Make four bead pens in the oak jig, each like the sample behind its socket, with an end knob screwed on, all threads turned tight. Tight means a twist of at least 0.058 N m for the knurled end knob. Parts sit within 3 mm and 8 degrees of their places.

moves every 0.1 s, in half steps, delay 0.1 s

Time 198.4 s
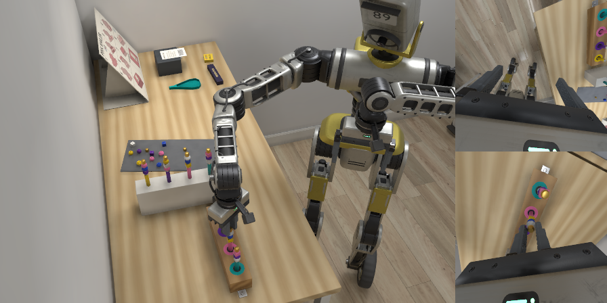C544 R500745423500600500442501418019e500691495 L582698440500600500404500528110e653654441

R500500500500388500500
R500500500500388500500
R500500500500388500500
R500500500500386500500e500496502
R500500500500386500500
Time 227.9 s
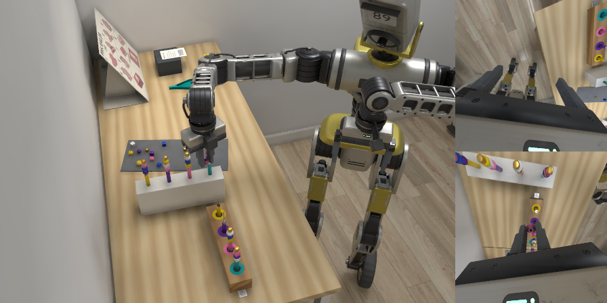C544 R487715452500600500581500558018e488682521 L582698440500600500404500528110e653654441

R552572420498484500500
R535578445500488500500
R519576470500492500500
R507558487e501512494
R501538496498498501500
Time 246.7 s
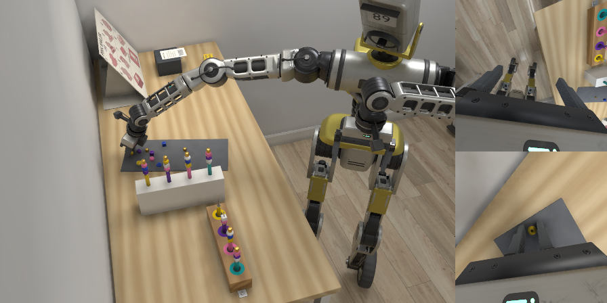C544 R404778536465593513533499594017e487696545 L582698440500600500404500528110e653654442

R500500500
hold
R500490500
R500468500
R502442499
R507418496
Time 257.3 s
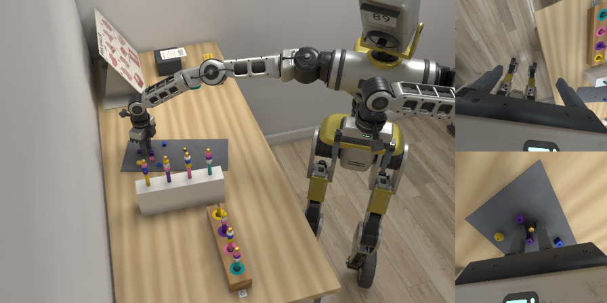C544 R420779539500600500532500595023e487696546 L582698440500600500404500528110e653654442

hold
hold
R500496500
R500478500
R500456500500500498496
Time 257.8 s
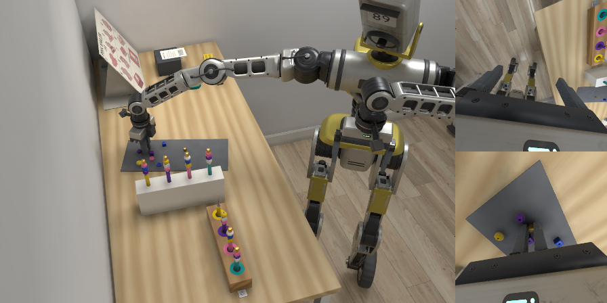C544 R420777539500600500532500595012e487694547 L582698440500600500404500528110e653654442

R505430497500492498500
R511410490500484498500
R520396478500478500500
R527390465500472500500
R537392449500468500500
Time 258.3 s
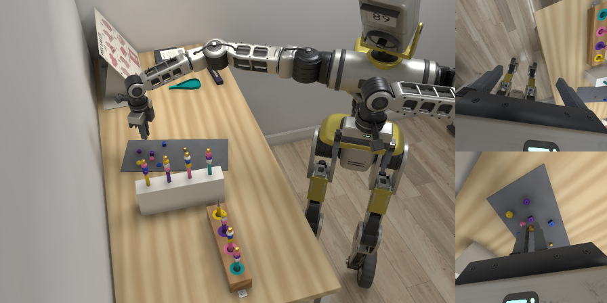C544 R424752534500600500517500599012e490687562 L582698440500600500404500528110e653654442

R547400437500466500500
R556412427500462498500
R564424420500460498500
R568438411500460498500
R571446408500460498500
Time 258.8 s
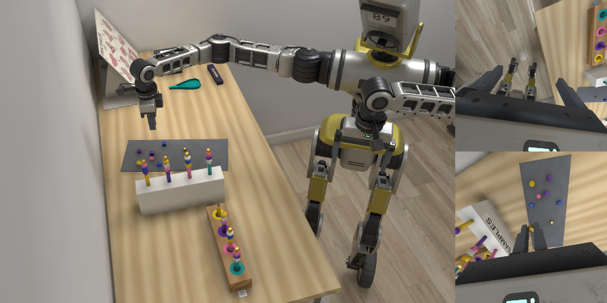C544 R439729515499600500483500598012e491686564 L582698440500600500404500528110e653654442

R572454404500458498500
R574462402500456498500
R574470400500458498500
R574476400498458500500
R574484400498458500500
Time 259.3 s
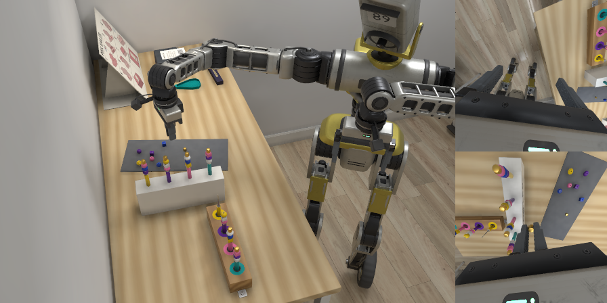C544 R459719488500600500446500584012e487684551 L582698440500600500404500528110e653654442

R577490399500458500500
R577498399500460500500e497492423
R575504398500462500500e502488422
R574512400499464498500
R574522400499466498500
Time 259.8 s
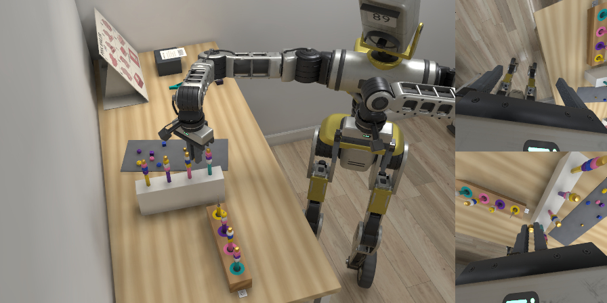C544 R479719460500600500419500558012e487682530 L582698440500600500404500528110e653654442

R572538404500468500500
R565550413500470502500
R548560435498476500500
R530564458498484500500
R513554480498492500500
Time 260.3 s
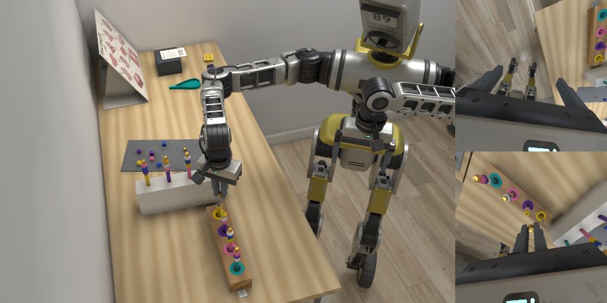C544 R494732440500600500407500537012e491686512 L582698440500600500404500528110e653654442

R505536495500496500500
R500518500500498500500
hold
hold
hold
R500512500
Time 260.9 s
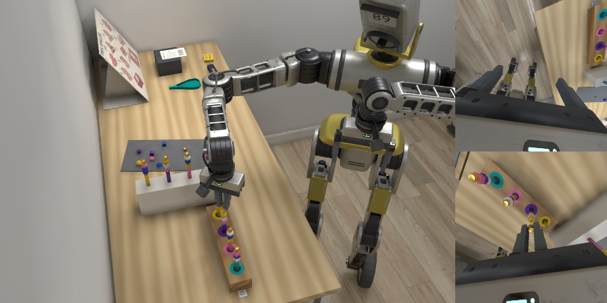C544 R495737439500600500406500535012e491688511 L582698440500600500404500528110e653654442

R500522500
R500526500
R500522500
R500516500
R500512500
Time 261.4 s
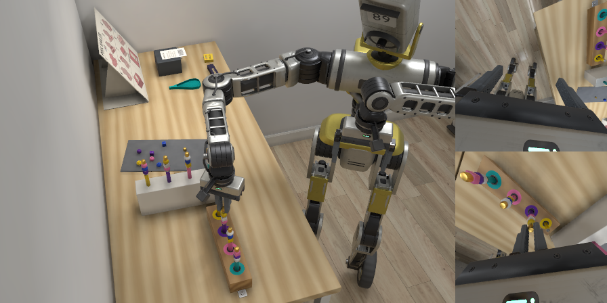C544 R495743439500600500406500535012e491690511 L582698440500600500404500528110e653654442

R500508500
R500506500
hold
hold
R500504500500548500500e499496504
R500504500500596500500
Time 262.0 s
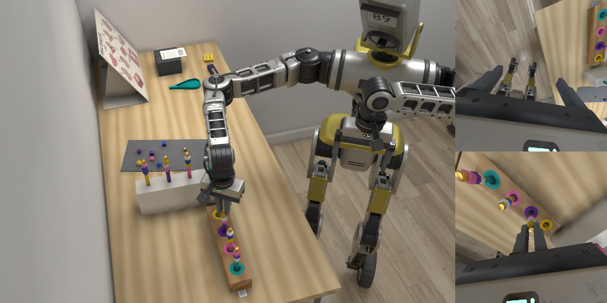C544 R495744439500600500406500535012e491691511 L582698440500600500404500528110e653654442

R500504502500614500500
R500504500500614500500e500500502
R500504500502616500500
R500504500502616500500
R500504500500616500500
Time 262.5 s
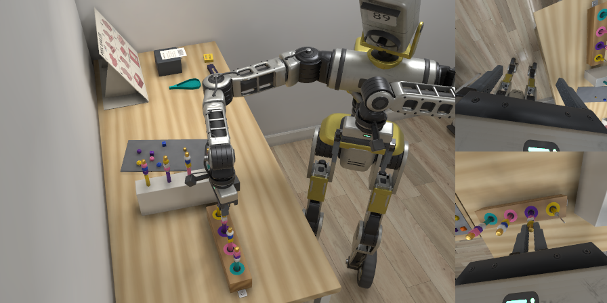C544 R495744439500600500487500599012e491690511 L582698440500600500404500528110e653654441

R500504502500616500500e499500504
R498504501500616500500
R498504500500616500500
R500504500500616500500
R500502500500616500500e500500500
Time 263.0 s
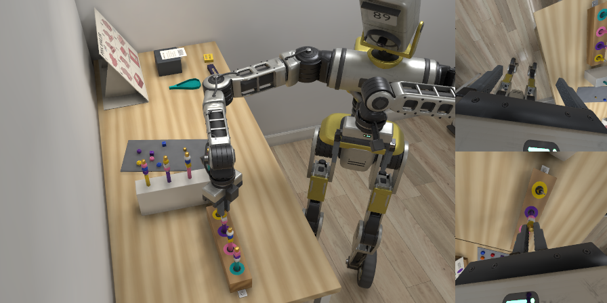C544 R495744439499600499581501559012e491691512 L582698440500600500404500528110e653654441

R500502500500616498500
R498504500500616498500
R500502500502614500500e500498498
R500502500502614500500
R500502500500614500500
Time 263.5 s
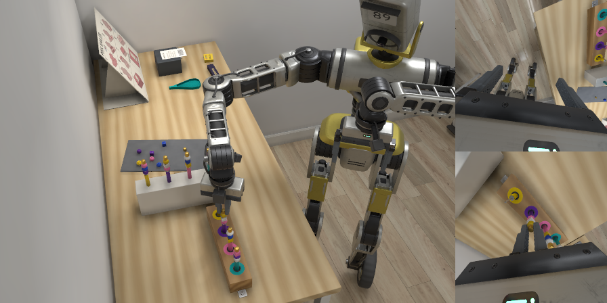C544 R495744439500600500594500467012e491691511 L582698440500600500404500527110e653654441

R500502500500614500500
R500502502500614500500e500500502
R500502500500614500500
R500502500500614500500
R500502500500616500500e500502502
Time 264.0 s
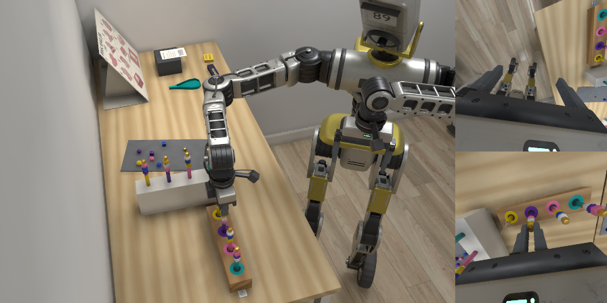C544 R495744439500600500506500400012e491692511 L582698440500600500404500528110e653654441

R500502500500616500500
R500502500502614500500
R500502500502614500500e500498498
R500502500500606500500
R500502500500566500500
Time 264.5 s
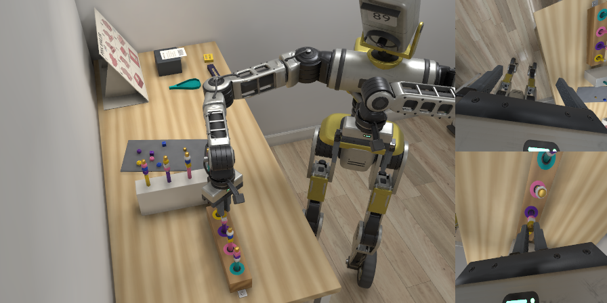C544 R495744439500600500421500439012e491692511 L582698440500600500404500527110e653654442

R500502500500524500500
hold
R500502500500500500500
hold
R500502500500500500510
R500502500500500500507
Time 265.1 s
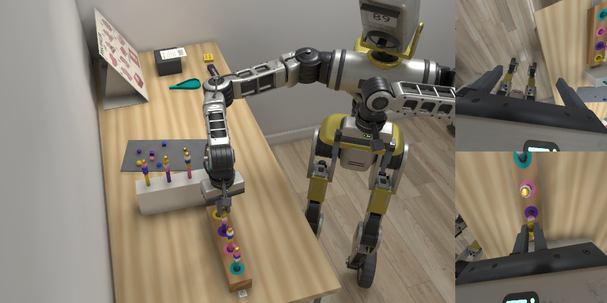C544 R495744439500600500406500465012e491692511 L582698440500600500404500528110e653654442

hold
hold
R500500500500490500500
R500500500500452500500
R500500500500412500500
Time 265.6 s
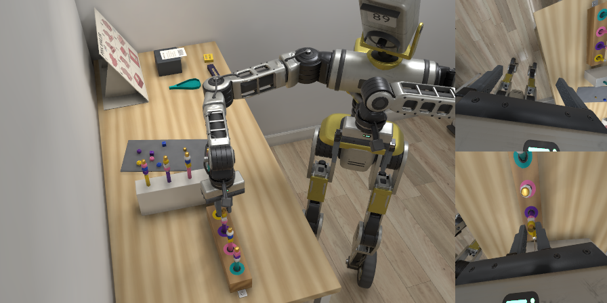C544 R495745439500600500407500463019e491692511 L582698440500600500404500528110e653654442

R500500500500392500500
R500500500500386500500e500496502
R500500500500386498500
R500500500500388498500
R500500500500388500500e500496502
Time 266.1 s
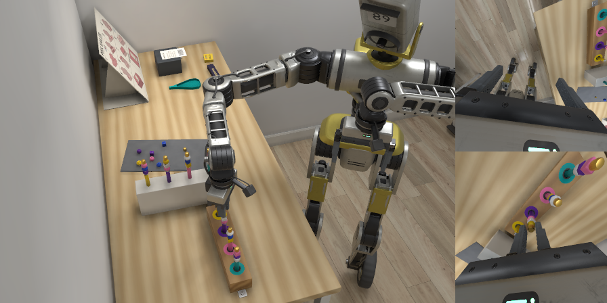C544 R495745439500600501487501401019e491692511 L582698440500600500404500528110e653654442

R500500500500386500500
R498498500500386500500
R500500500500386500500
R500500500498388500500e498494500
R500500500500388500500
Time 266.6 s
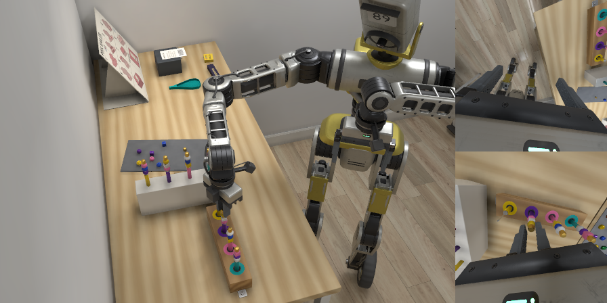C544 R495745439500600501573501432019e491692511 L582698440500600500404500528110e653654442

R500500500500388500500
R500500500500386500500
R500500500500386500500
R500500500500388500500e500494502
R500500500500388500500
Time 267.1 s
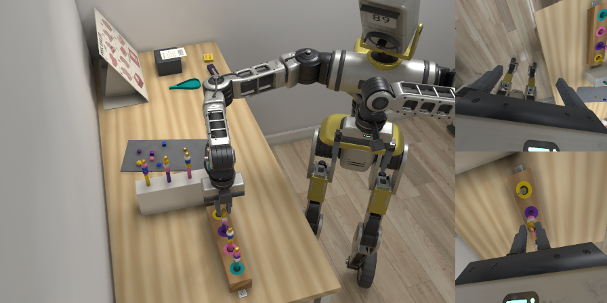C544 R495744439499600500595501530019e491691512 L582698440500600500404500527110e653655442

R500500500500386500500
R500502500500386500500
R500500500500388500500e500498502
R500500500500388500500
R500500500500386500500
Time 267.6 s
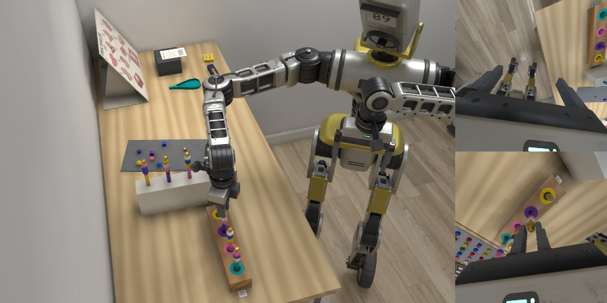C544 R495745439500600500521500598019e491691512 L582698440500600500404500528110e653654442

R500500500500386500500e500498502
R500500500500388500500
R500500500500388500500
R500500500500394500500e500496502
R500500500500434500500
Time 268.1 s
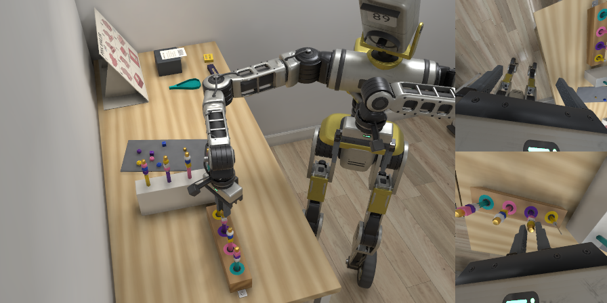C544 R495745439500600500425500566019e491690512 L582698440500600500404500528110e653654442

R500500500500476500500
R500500500
hold
R500500500500500500489
hold
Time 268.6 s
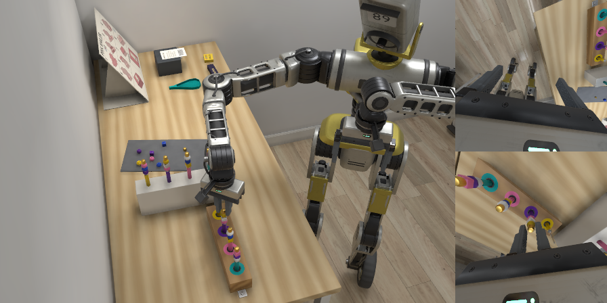C544 R495745439500600500409500541017e491690512 L582698440500600500404500527110e653654442

hold
hold
R500500500500508500500
R500500500500548500500
R500500500500590500500
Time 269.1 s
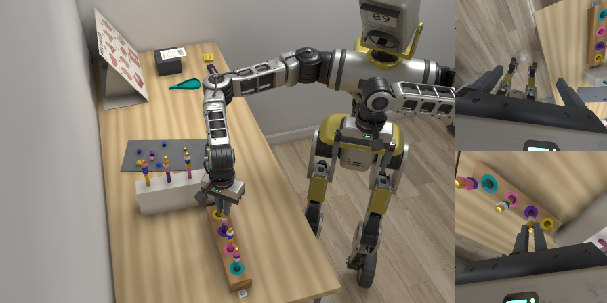C544 R495745439500600500412500547012e491690512 L582698440500600500404500528110e653654442

R500500500500608500500
R500500500500612500500e500498502
R500500500500614500500
R500500500500614500500
R500500500500612500500
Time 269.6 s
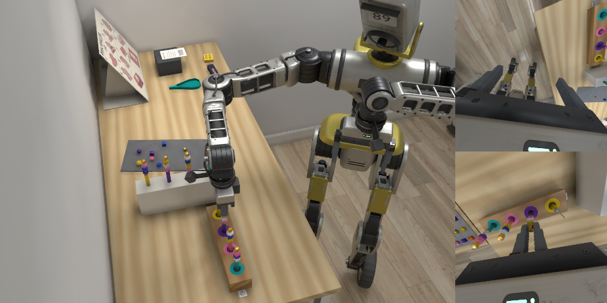C544 R495745439500600500493500600012e491690512 L582698440500600500404500528110e653654441

R500500500500612500500e500498500
R498500500500614500500
R498500500500614500500
R500500500502612500500
R500500500502612500500e500496500
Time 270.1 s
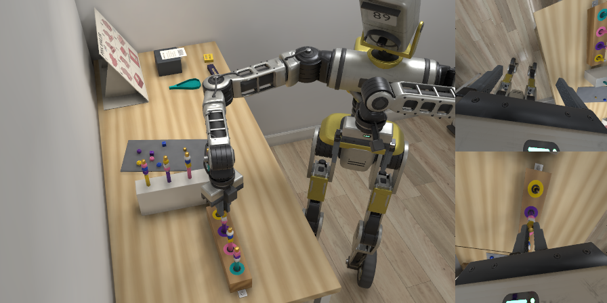C544 R495745439500600500589500546012e491691512 L582698440500600500404500528110e653654441

R500500500500614500500
R500500502500614500500
R500500502500612500500
R500500500502612500500
R500500500502614500500e501496496
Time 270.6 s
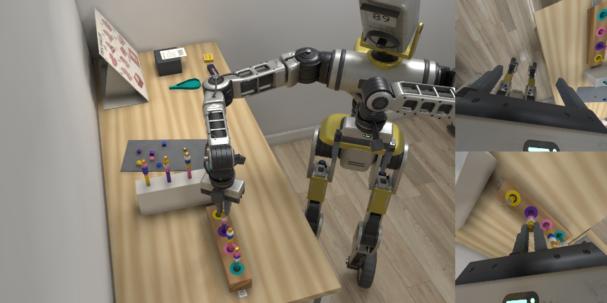C544 R495745439500600500584500445012e491692511 L582698440500600500404500528110e653654442

R500500500500614500500
R500500500500614500500
R500500500500612500500
R500500500500612500500
R500500500500614500500e500498502
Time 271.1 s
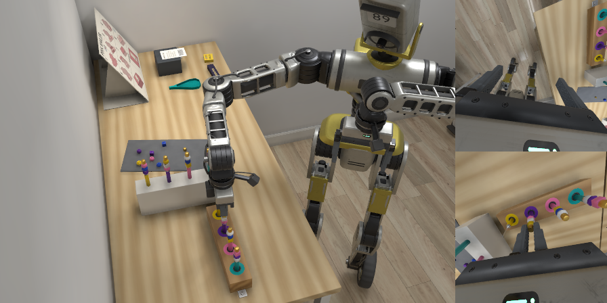C544 R495745439500600500494500400012e491692511 L582698440500600500404500528110e653654442

R500500500502614500500
R500500500502612500500
R500500500500612500500
R500500500500606500500e499500504
R500500500500566500500
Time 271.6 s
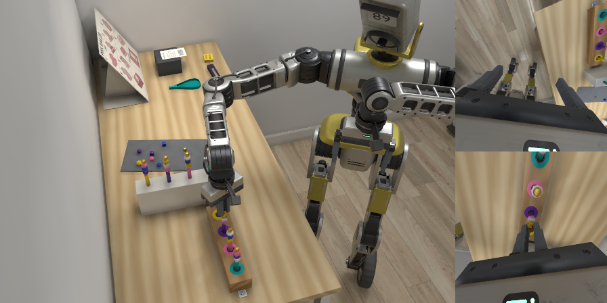C544 R495745439500600500411500455012e491692511 L582698440500600500404500528110e653654442

R500500500500524500500
hold
hold
R500500500500500500510
R500500500500500500507
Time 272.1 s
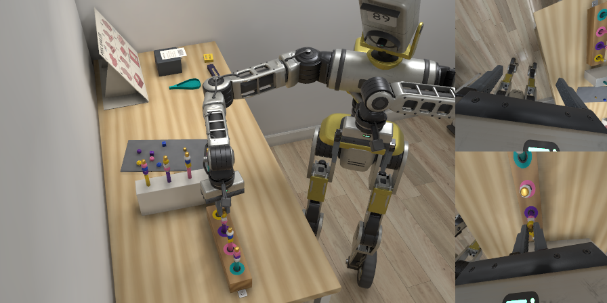C544 R495745439500600500406500465020e491692511 L582698440500600500404500528110e653654442

hold
hold
R500500500500492500500
R500500500500452500500
R500500500500410500500
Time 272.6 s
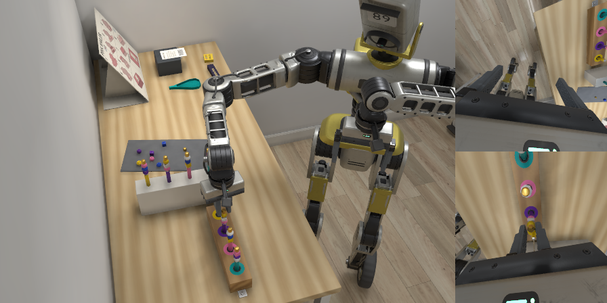C544 R495745439500600500409500458019e491692511 L582698440500600500404500528110e653654442

R500500500500392500500e500496502
R500500500500388500500
R500498500500388500500
R500498500500388500500
R500500500500386500500e500496502
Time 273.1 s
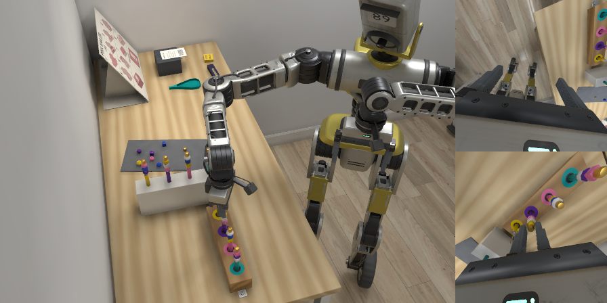C544 R495744439500600500497500400019e491692511 L582698440500600500404500528110e653654442

R500502500500386500500
R500500500500388500500
R500500500500388500500
R500500500500386500500e500494502
R500500500500386500500
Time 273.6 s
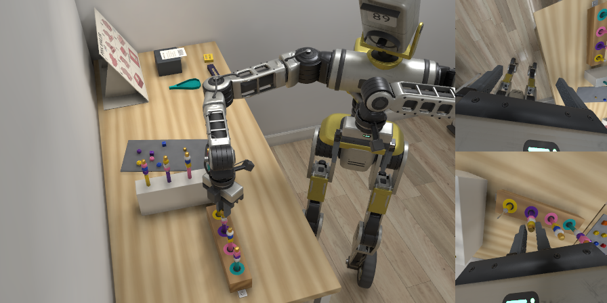C544 R495745439499600500586501449019e491691512 L582698440500600500404500528110e653654441

R500500500500388498500
R500500500500388500500
R500500500500386500500
R500500500500386500500e499492498
R500500500500388500500
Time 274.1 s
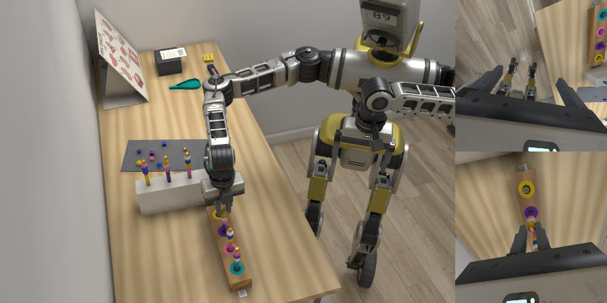C544 R495745439500600500587500550019e491690511 L582698440500600500404500527110e653654442

R498498500500388500500
R500498500500386500500
R500502500500386500500
R500502500500388500500e500494500
R500500500500388500500
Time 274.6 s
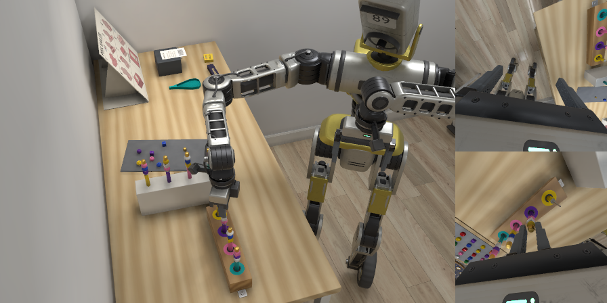C544 R495745439500600500510500600019e491691512 L582698440500600500404500528110e653655442

R500498500498386500500
R500502500500386500500
R500500500500388500500
R502500500500394500500
R500500500500434500500e500496502
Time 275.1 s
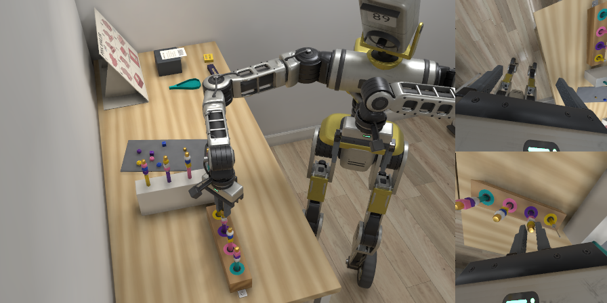C544 R495745439500600500414500550019e491691512 L582698440500600500404500528110e653654442

R500500500500476500500
hold
hold
R500500500500502500489
hold
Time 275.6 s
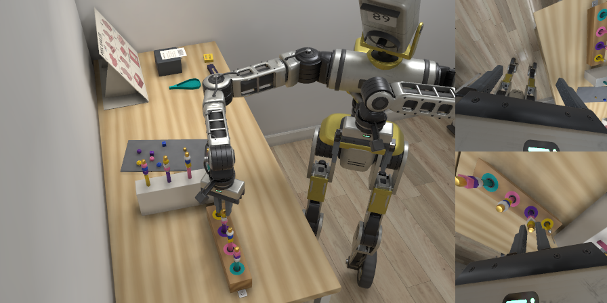C544 R495745439500600500409500541011e491690512 L582698440500600500404500528110e653654442

hold
hold
R500500500500506500500
R500500500500546500500
R500500500500590500500
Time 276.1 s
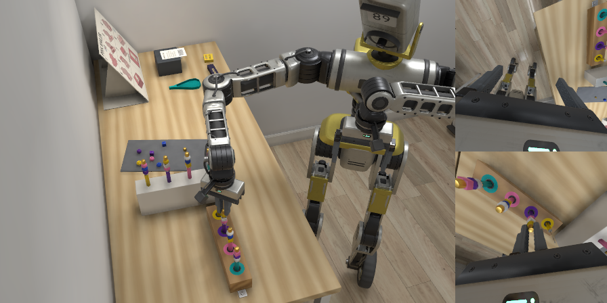C544 R495745439500600500416500554012e491690512 L582698440500600500404500528110e653654442

R500500500500610500500e500500502
R500500500500612500500
R500500500500612500500
R500500500500612500500e500498502
R500500500500614500500
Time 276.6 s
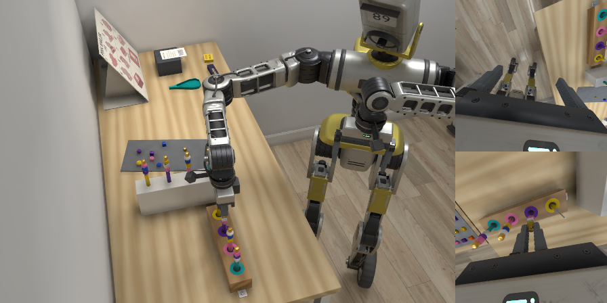C544 R495745439500600499493501600012e491691512 L582698440500600500404500528110e653654442

R498500500500614500500
R498500500502612500500
R500500500502612500500e501496496
R500500500500614500500
R500500502500614500500
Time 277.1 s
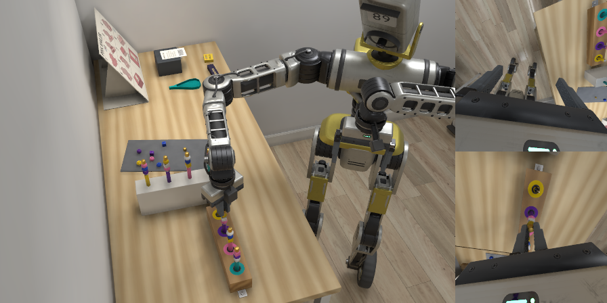C544 R495745439500600500583500555012e491690511 L582698440500600500404500527110e653654442

R500500502500614500500
R500500500500612500500
R500500500500612500500e500500500
R500500500502614500500
R500500500502614500500
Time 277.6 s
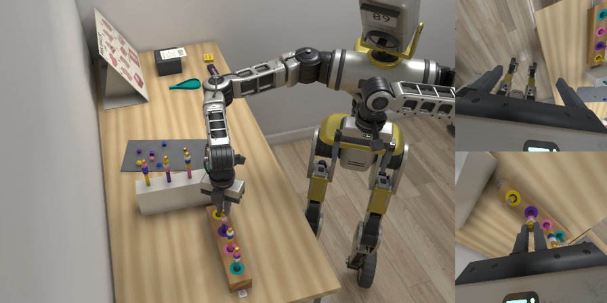C544 R495745439500600500584500445012e491691511 L582698440500600500404500528110e653654442

R500500500500612500500e500500502
R500500500500612500500
R500500500500614500500
R500500500500614500500e500500502
R500500500500612500500
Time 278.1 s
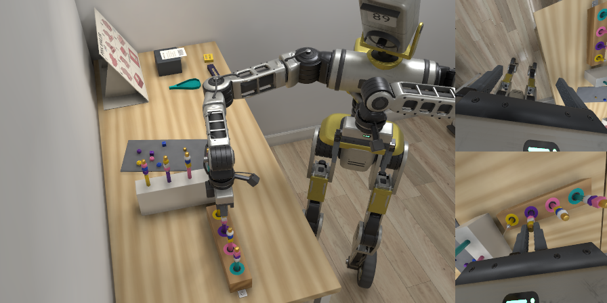C544 R495745439500600500493500400012e491692511 L582698440500600500404500528110e653654442

R500500500500612500500
R500500500500614500500
R500500500502614500500e500496500
R500498500502606500500
R500498500500566500500
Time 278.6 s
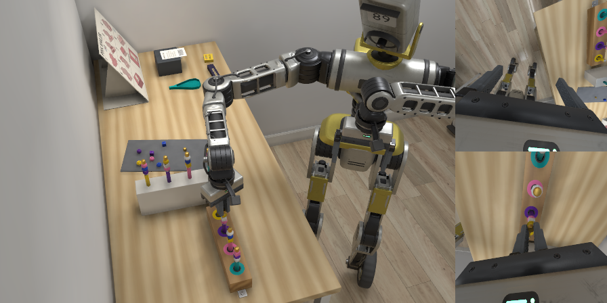C544 R495745439500600500415501447012e491692511 L582698440500600500404500527110e653654442

R500500500500524500500
hold
hold
R500500500500500500510
R500500500500500500507
